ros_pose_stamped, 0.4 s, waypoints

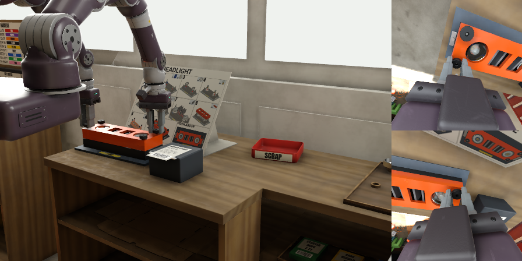R 523 -181 94, 0 0 -100, 20 -98 0, 24. L 500 80 95, 1 0 -100, -6 -100 0, 23. Base. Camera -673 -852 470, 88 39 -27, 40 -92 -1
right_pose: {position: {x: 0.5227, y: -0.1809, z: 0.0936}, orientation: {x: -0.995, y: -0.102, z: -0.002, w: 0.001}}
right_gripper: {position: 0.0238}
left_pose: {position: {x: 0.5002, y: 0.0805, z: 0.0948}, orientation: {x: -0.999, y: 0.032, z: -0.004, w: 0.001}}
left_gripper: {position: 0.0227}
base: {forward: 0.0000, left: 0.0000, turn_left: 0.000}

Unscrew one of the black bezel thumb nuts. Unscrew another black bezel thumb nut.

right_pose: {position: {x: 0.5215, y: -0.1814, z: 0.0946}, orientation: {x: -0.833, y: -0.554, z: -0.001, w: -0.003}}
right_gripper: {position: 0.0003}
left_pose: {position: {x: 0.4999, y: 0.0804, z: 0.0947}, orientation: {x: -0.900, y: -0.436, z: -0.005, w: -0.001}}
left_gripper: {position: 0.0000}
